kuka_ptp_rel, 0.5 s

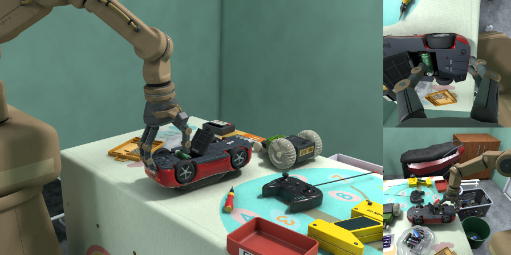R joints 51 49 79 -8 55 118, 319 -299 76, 11 -2 -99, -98 13 -12, 73, tips 0 -44 122, 10 43 124, -10 43 124. Torso joints 502. Camera -206 -948 409, 64 70 -31, 74 -67 0

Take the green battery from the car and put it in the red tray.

PTP_REL {A1 0.43, A2 -0.48, A3 0.38, A4 0.54, A5 0.13, A6 -0.80}
GRIP(80.4)
SET_thumb({thumb_x 0.0, thumb_y -9.6, thumb_z -1.1})
SET_index({index_x 0.0, index_y 10.0, index_z -0.2})
SET_middle({middle_x 0.0, middle_y 10.0, middle_z -0.2})
